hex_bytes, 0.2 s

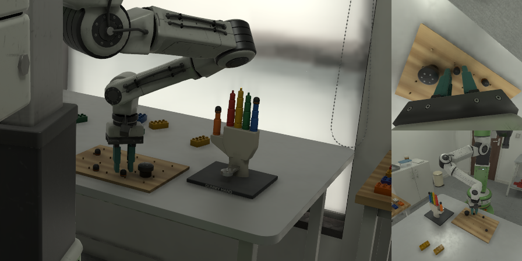R -159 615 1622, 0 100 0, -96 0 -29, 27. Base. Camera 651, 2 29 96, 100 -6 0

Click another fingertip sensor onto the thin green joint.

802800863800800800B75800800800
